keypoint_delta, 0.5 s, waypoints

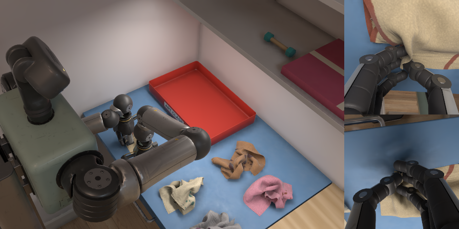R -104 1331 958, -2 100 3, -53 -4 85, 0, tips 0 -9 144, 23 -2 143, 0 8 147, -23 -4 144. L -191 1331 1100, -1 100 2, 54 2 -84, 0, tips 0 11 144, 23 2 144, 0 -7 147, -23 5 143. Base. Camera 1349, 0 73 69, 100 -1 0

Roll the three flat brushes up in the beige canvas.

R492485496507499503507500502t500511495i500500500m500491497r500497499 L488486498512500503511500503t500488495i500501500m500510497r500501500 B500500500
